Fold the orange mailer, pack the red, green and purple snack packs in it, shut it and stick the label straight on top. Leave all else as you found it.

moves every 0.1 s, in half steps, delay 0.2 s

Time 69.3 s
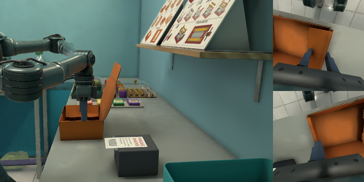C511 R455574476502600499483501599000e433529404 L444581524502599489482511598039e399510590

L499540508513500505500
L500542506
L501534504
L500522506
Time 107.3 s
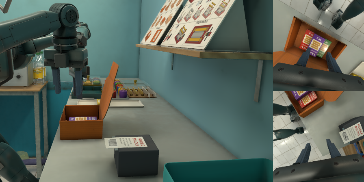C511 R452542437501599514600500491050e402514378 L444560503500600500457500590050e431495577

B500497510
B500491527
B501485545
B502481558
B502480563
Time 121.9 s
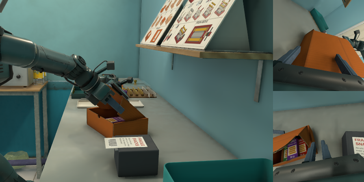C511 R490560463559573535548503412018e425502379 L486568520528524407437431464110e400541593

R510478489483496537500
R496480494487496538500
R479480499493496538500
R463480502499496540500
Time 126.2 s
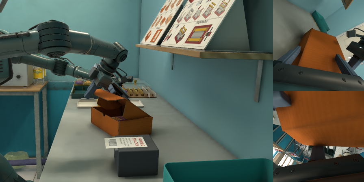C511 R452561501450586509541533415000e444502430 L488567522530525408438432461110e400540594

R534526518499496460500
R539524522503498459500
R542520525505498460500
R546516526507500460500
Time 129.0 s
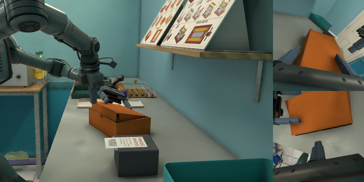C511 R461562490505597524558517421000e436488407 L484572519538526411420461454110e395544596

hold
hold
L492554497
R506502502
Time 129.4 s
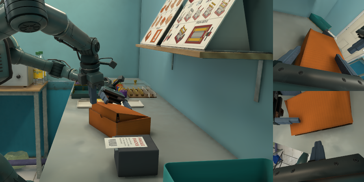C511 R461562490505597524558517420000e436488407 L484572519538525411420459455110e395544596

R508502501
hold
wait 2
R496530518512498496500 L494538500515498501500
R488558534524496491500 L497524503509494510500
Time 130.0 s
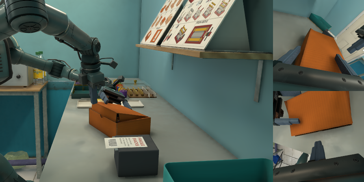C511 R461562490505597524558517420000e436488408 L484572519538525411421459455110e395544596

R484572541529494489500 L499508504506494515500
R484568541528494486500 L502492505502492513500
R487560538525494488500 L504486506502494507500
R492548535520496490500
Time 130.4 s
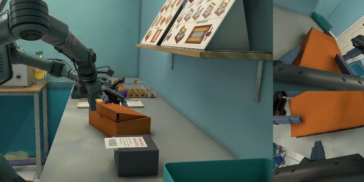C511 R459571495509592537561524425000e438493406 L484573519538528412426452453110e395543597

R507532528512498496500e511518518
R518520521
R526510515 L500500500
R525506515 L502500501499500502500
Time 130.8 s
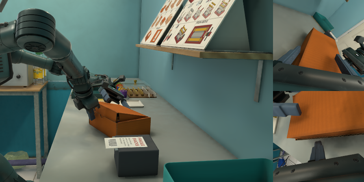C511 R458581503513585550565531431000e440499409 L484571520539529413429450451110e395540598

R525484515492500510500 L506496502492502512500
R525460515483500524500 L509492503483502524500
R525448515479500531500 L513490505477504530500
R523448519481500531500 L514492503476506532500
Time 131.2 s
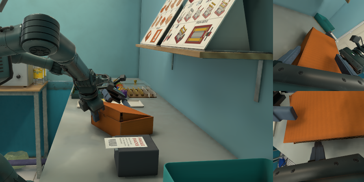C511 R462581505507588546564532430000e442501414 L487570522540529413432446451110e396540597

R526448522481500531500 L514494503476506532500
R530450523481502530500 L514498503476504534500
R534452524483502524500 L514500503473504535500
R538456526487502519500 L514504503473506535500
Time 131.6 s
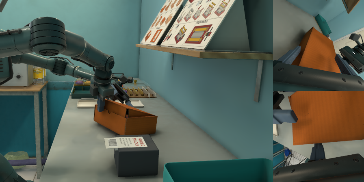C511 R465573507488594533557534425000e443502422 L491568525535525410442430458110e400540594

R541460529494500511500 L514508503474506538500
R545464530 L515510501474506538500
R547470531 L515510501473506537500
R545478530 L515510501473506535500
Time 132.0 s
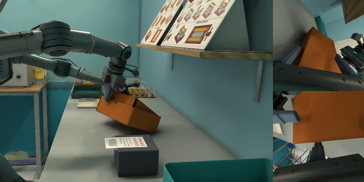C511 R472562513472593522551534421000e443504441 L497568529531517406462412472110e407542584

R532490524 L508506494480506527500
L499500489
R507508504501502498500
hold
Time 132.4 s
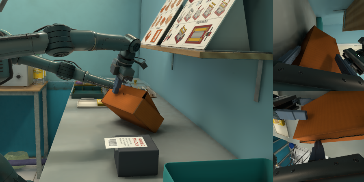C511 R479556517473593523551534421000e441505452 L500570532528510405479404483110e414543572

hold
hold
hold
R502510501
R492518493 L487494481500504494500
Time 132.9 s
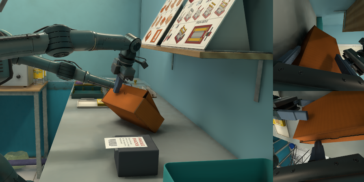C511 R479556517473593523551534421000e441505452 L500570532528511405479404483110e414543572

R478528484 L477492475508504484500
R470538477 L469490473513504475500
R466542476 L466490469516506472500
R470546477504500493500 L466490469516506472500
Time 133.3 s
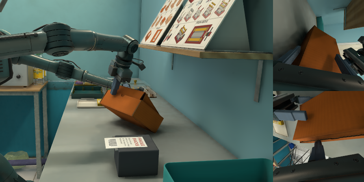C511 R475559514473593523551534421000e443504443 L498570530530515406467409475110e408543582

R473548480510502484500 L466492469515506474500
R477548481515502475500 L464494469515506474500
R480546485521502469500e496486425 L464494469515506474500e477490530
R486544487524502466500e492486430 L464496469515506475500
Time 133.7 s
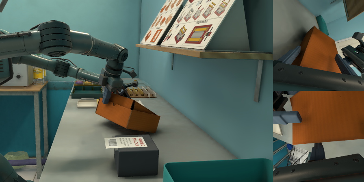C511 R468568510478594526553534422000e444503432 L493570527533522408451421463110e403542590

R487544489525502464500e492492438 L464500469515506475500
R490546492525502464500 L465506467515506475500
R494546494525502464500 L466508469515506475500
R485530482518502472500 L469508473511508480500
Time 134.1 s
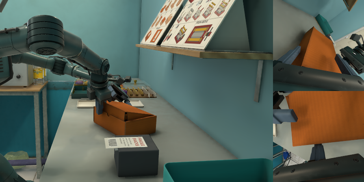C511 R463578506502590543562533428000e442501415 L488570523540528413435442451110e397539597

R469486468506500487500 L481506481
R471450454489502501500
R493434447475506511500
R513426449468506514500
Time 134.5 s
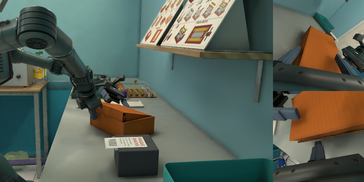C511 R458578500512588547564529429000e439495408 L484571520540529413429451450110e395540598

R517422449465504516500
R514436460472504514500
R505466480
hold
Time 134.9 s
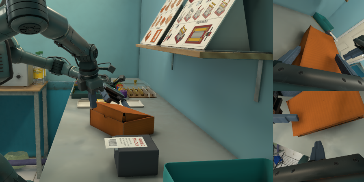C511 R461563490505596526559518421000e436487407 L484571520539529413429450451110e395540598

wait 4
R498500499
hold
hold
hold
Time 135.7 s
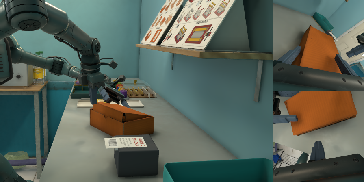C511 R461562489504597524558517421000e435486407 L484571520539529413429450451110e395540598

L501512496507488492500
L500524494513478486500
R498500499 L498528493515484482500
L497528497514494484500
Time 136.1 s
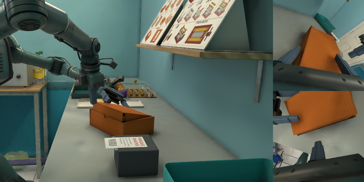C511 R461562489504597524558517421000e435486407 L484573519547531418430456443110e393540599

L496526499510498489500
L498522499
L498514499
hold
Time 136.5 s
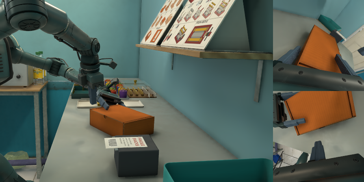C511 R461562489504597524558517421000e435486407 L484577518553532421429466439110e392542600

hold
R508500488504490489540e491494482 L504468512501498503500
R515500475507478479500e483496463 L507430522500494506500
R515498467509474473500 L502420524498486512500
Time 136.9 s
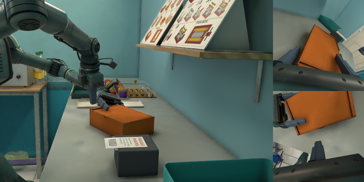C511 R461562488506597525561516422003e435486406 L484576519553532421430464438110e392541600

R515498467509474473500 L491448520495478520500
R515498469510474472500 L489466520493474525500
R515500469509474473500 L489474520493474527500
R515500469509474473500 L490480518493472525500
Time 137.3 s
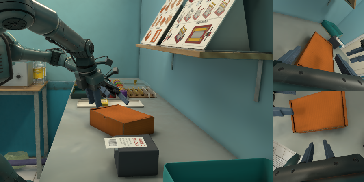C511 R464562482517593533575509435034e432487398 L484564523558536427441456432110e391529604

R514498471509476473500 L489484520493472525460
R514498471509476473500 L491488520493472525460
R514498471509474473500 L495490521493472525460
R512500470509474473500e471548442 L495492521493472525460
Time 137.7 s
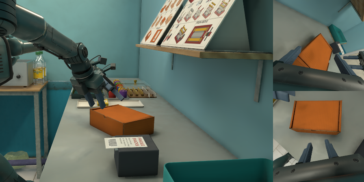C511 R467561476528586543587497450040e427490387 L481560527564544437465444425102e391509605

R513500468509476473500 L493492521494472523460
R511498474508480477500 L494494519495476520460
R509498480508482484500 L497496516497480516460
R508498484507484486500 L499498515497482516460e498468480
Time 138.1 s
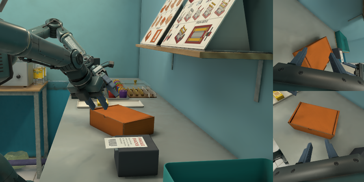C511 R470561470535575556593482467040e419500373 L480558532568553449493436423061e391487597

R508500484505486487500 L498496512495484513460e495480490
R505500487505488487500 L496496511495484513460e495488496
R505498487505488487500 L496496511496486511466e494490498
R505500487504488489500 L497498509498486512500e496492499
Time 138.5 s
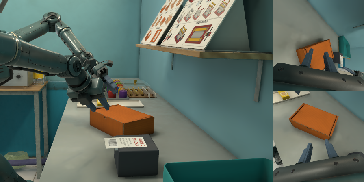C511 R471560467536569563593473476040e415504369 L479557535569558456508434425025e391482595

R508498484505486487500 L496498511497484514500e495490496
R507498479506482481500 L495496515494478517500e493486496
R507498473508476475500 L494496519493474521500e492482493
R510496470509474473500 L491494520494472523500e494480492
